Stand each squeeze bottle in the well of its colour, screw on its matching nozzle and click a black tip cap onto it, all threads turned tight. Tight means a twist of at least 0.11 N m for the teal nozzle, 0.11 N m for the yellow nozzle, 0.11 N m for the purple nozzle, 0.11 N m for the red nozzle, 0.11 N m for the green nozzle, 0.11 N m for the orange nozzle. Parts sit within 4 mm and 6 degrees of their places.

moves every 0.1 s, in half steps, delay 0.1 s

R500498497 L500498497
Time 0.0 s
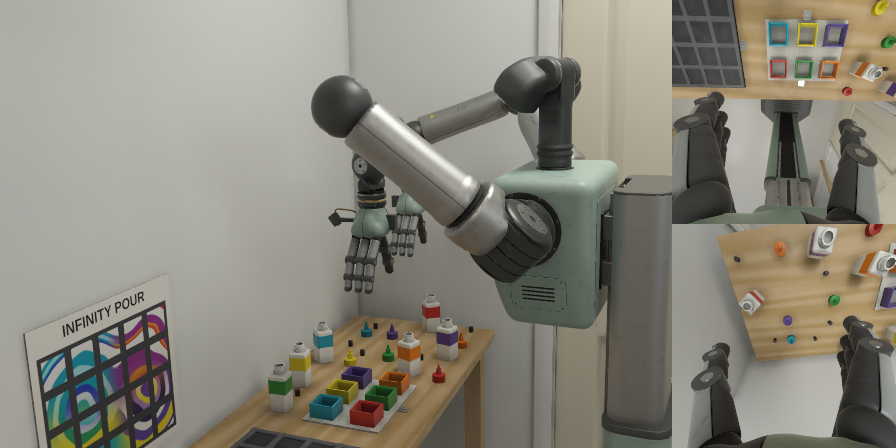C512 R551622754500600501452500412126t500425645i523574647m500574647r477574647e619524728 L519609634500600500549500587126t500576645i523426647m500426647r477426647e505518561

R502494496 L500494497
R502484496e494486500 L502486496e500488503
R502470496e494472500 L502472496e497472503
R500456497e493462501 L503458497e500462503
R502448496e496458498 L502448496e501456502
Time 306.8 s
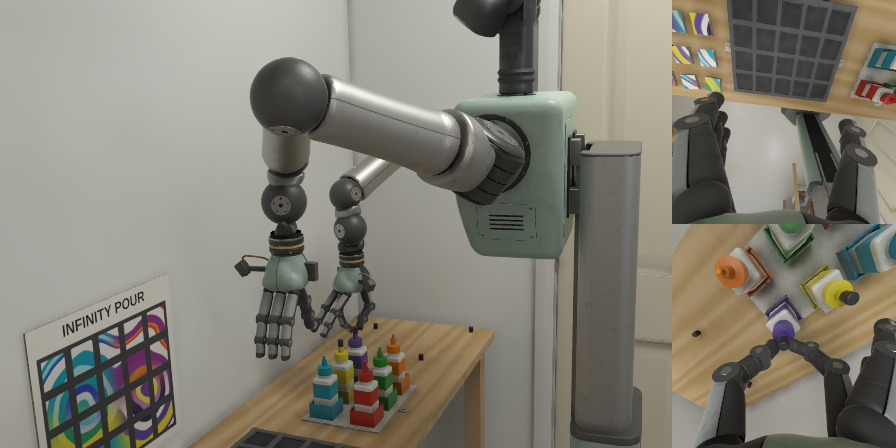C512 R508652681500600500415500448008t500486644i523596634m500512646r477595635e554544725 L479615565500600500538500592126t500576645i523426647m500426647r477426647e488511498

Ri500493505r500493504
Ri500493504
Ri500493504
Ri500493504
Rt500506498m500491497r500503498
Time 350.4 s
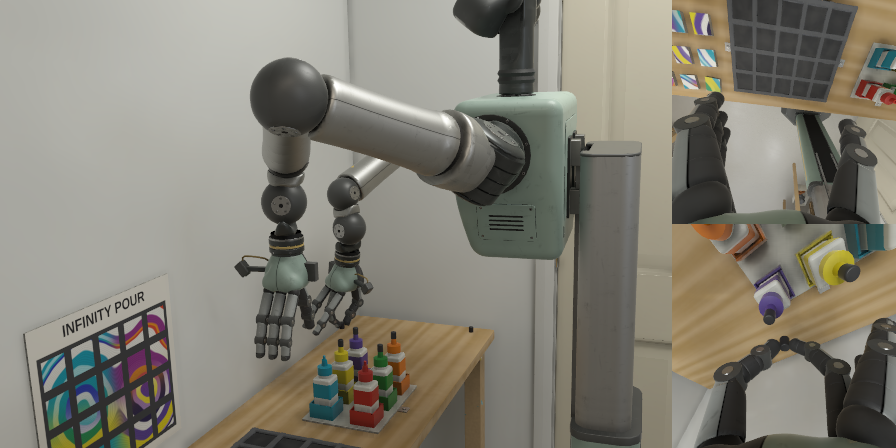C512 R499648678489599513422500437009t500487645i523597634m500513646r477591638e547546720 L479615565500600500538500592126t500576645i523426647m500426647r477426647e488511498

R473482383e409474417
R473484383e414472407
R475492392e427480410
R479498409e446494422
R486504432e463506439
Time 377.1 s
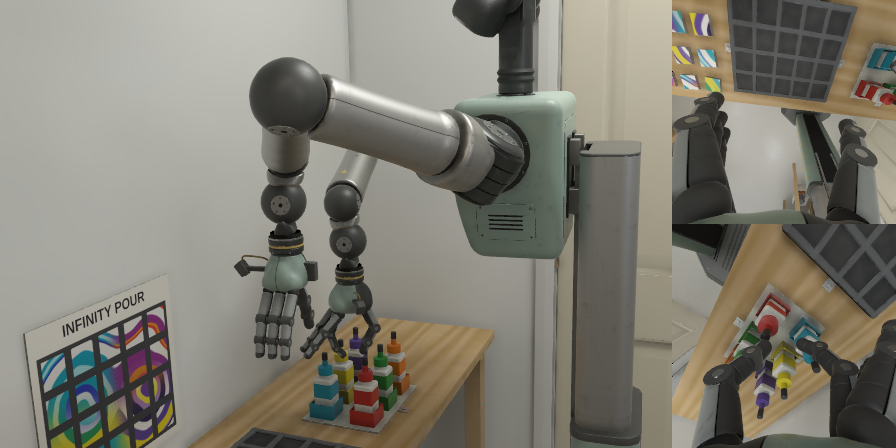C512 R505648631500600500404500472028t500476645i523602629m500522647r477599632e524540692 L479615565500600500538500592126t500576645i523426647m500426647r477426647e488511498

hold
hold
hold
hold
R503502500
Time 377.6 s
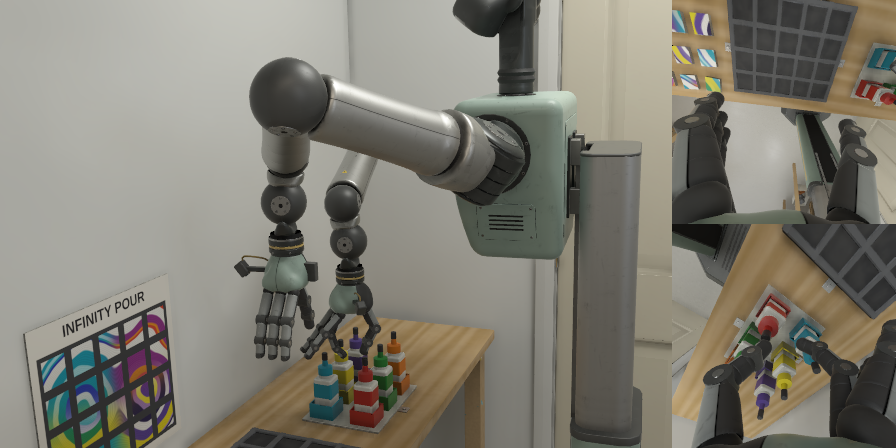C512 R505648631500600500404500472028t500476645i523603629m500522647r477599632e524541692 L479615565500600500538500592126t500576645i523426647m500426647r477426647e488511498

R503506497499500498500
R503508497
R503510500500500500500
R501510502
R501514502
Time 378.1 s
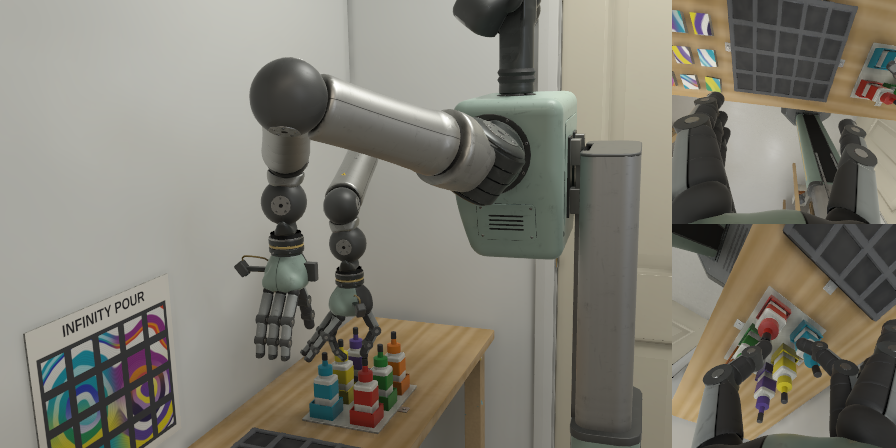C512 R506649630501600500404501472027t500477644i523603629m500522647r477599632e524542691 L479614565500600500538500592126t500576645i523426647m500426647r477426647e488511498

R501518502t500499501
R501520502
R501522502
R501524502
R501524502t500498502
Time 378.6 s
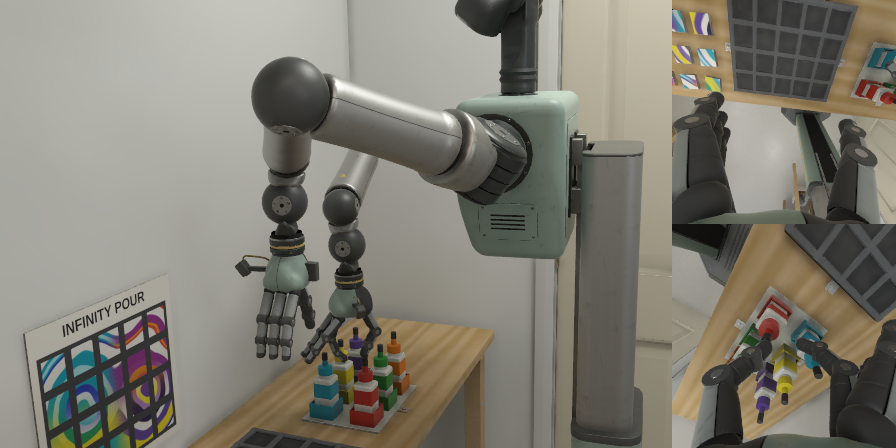C512 R506650630502600500404502472027t500477644i523603629m500522647r477599632e523542691 L479615564500600500538500592126t500576645i523426647m500426647r477426647e488511498

hold
Rt500498503
hold
Rt500497504
R501514502
R501504502
R501496502
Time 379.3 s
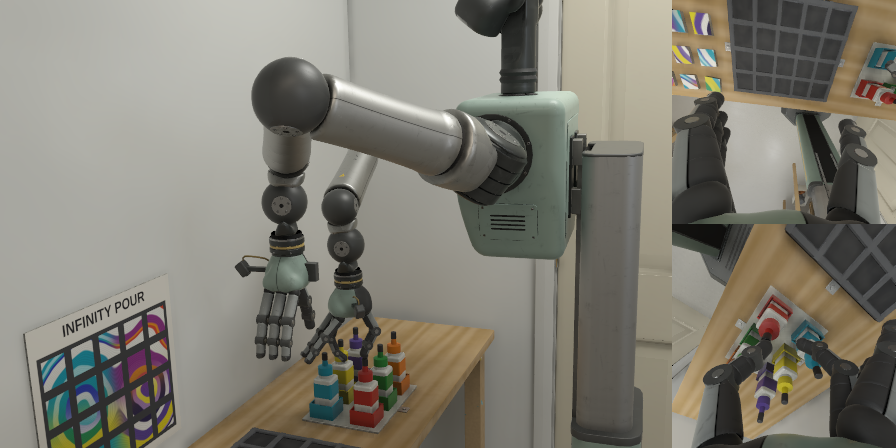C512 R505649630502600500404502472028t500477646i523603629m500522647r477599632e523542691 L479615564500600500538500592126t500576645i523426647m500426647r477426647e488511498

R505490503
R517490507
R528492508t500501499
R531498508t500502498
R528504508e504498507
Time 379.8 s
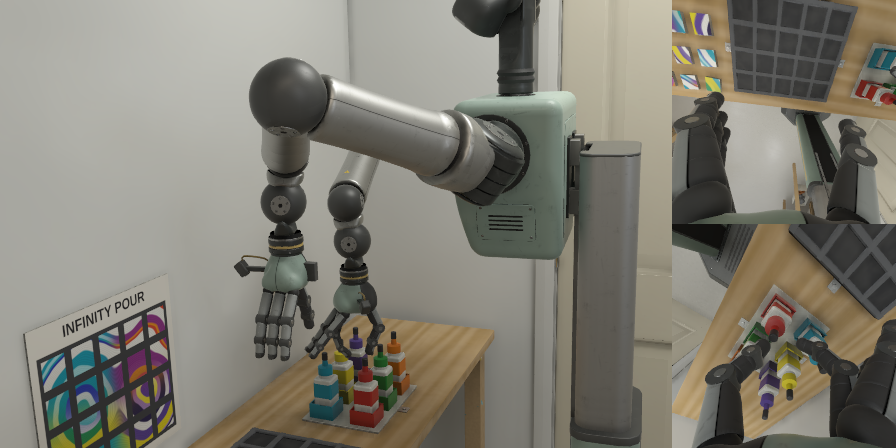C512 R509648632500600500404500472029t500475646i523603629m500522647r477599632e525541694 L479614565500600500538500592126t500576645i523426647m500426647r477426647e488511498

R515516505
R505524503
R503522500
R503512500
hold
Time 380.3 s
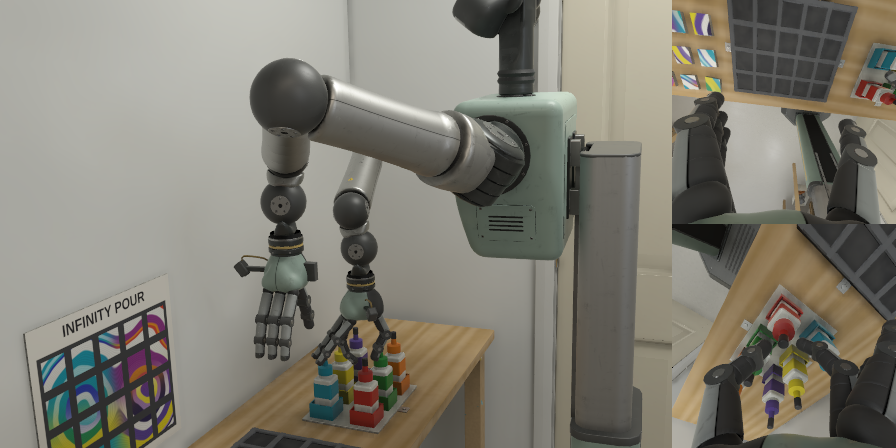C512 R511652632500600500404500472028t500477645i523603629m500522647r477599632e525544694 L479615565500600500538500592126t500576645i523426647m500426647r477426647e488511498

hold
R504500502
hold
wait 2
R503500500500502500500t500504500m500496500r500503497
Rt500506500m500494500
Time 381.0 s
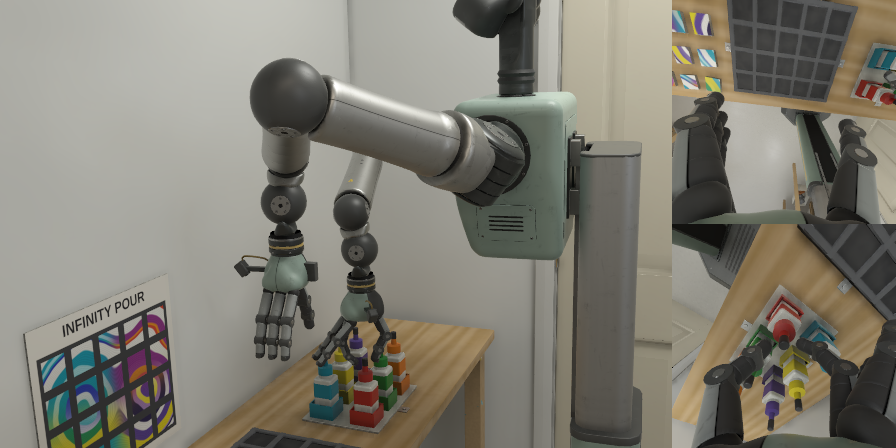C512 R511653632500600500404500473027t500477645i523603629m500522647r477599632e525544694 L479615565500600500538500592126t500576645i523426647m500426647r477426647e488511498

hold
R501498502t500506500m500494500
R501498502500498500500t500506500m500494500
Rt500503499m500496499
R503498500t500506498i500496503m500491497r500502498
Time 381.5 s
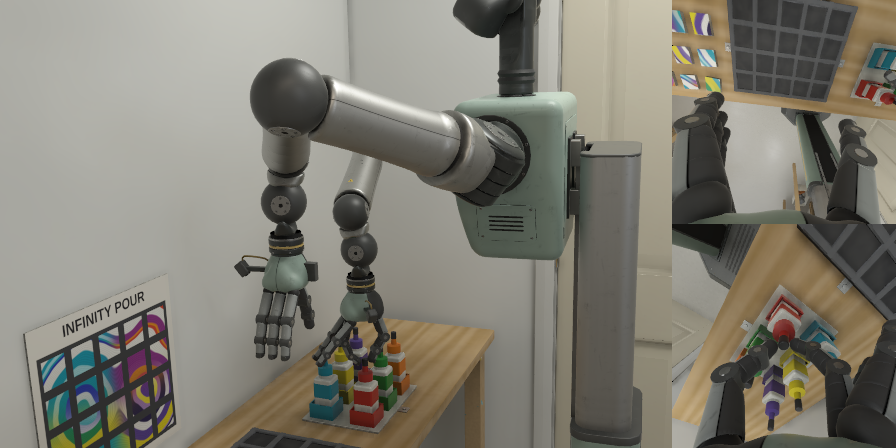C512 R511653632501600500404500472011t500485645i523603629m500513647r477599633e525544694 L479615565500600500538500592126t500576645i523426647m500426647r477426647e488511498

R503496500t500502499i500500499m500497499r500504496
R503494500t500505499i500498501m500493498r500503497
Rt500507498i500495504m500491497r500499500
Ri500495504r500496503
R504498502i500494504r500496503
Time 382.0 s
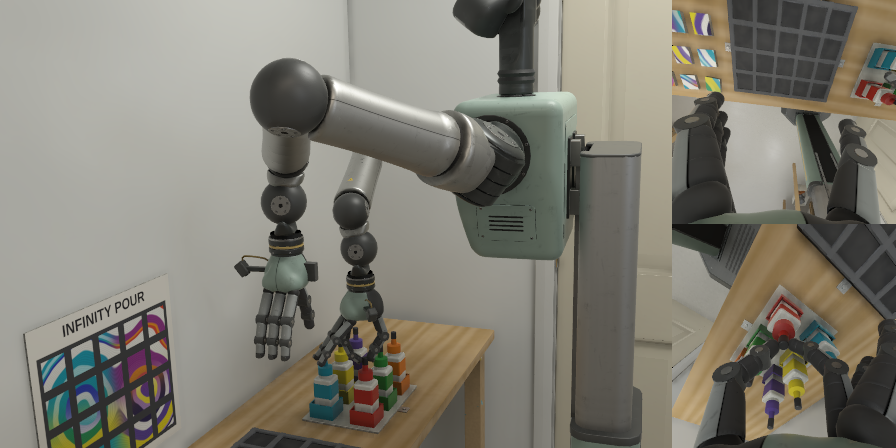C512 R511652632501600500404500472008t500486645i523597633m500512647r477594636e525544694 L479615565500600500538500592126t500576645i523426647m500426647r477426647e488511498

Rt500505498i500493505m500492497r500498502
Rt500504498m500493497
Rt500503499i500497502m500494498r500503498
Ri500497502r500503498
Rt500503499m500496498
R503502500t500501500i500501500m500499500r500499500
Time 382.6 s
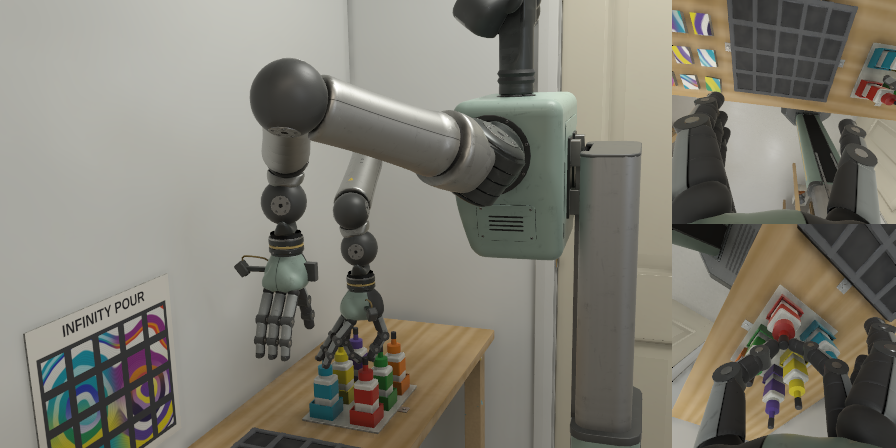C512 R511652632501600500404500472009t500486645i523590638m500512647r477593637e525544694 L479615565500600500538500592126t500576645i523426647m500426647r477426647e488511498

R503504500t500500499m500501500r500498501
Rt500499500r500498501
R501500502
Rt500498500m500501500r500499501
Rt500496500m500503500
R504496502t500492500i500503497m500507500r500504497
